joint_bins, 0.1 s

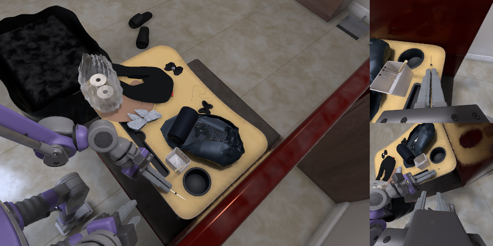R joints 23 -37 103 31 61 -6, 259 -200 418, 46 23 -86, -34 -84 -41, 24. L joints -26 27 148 42 48 112, 372 -182 275, 28 -74 -62, -94 -33 -4, 2. Torso joints 166. Camera 265 -278 943, 38 29 -88, 75 -65 11

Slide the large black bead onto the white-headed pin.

128 128 128 128 128 128 78 128 128 127 128 129 129 45 128
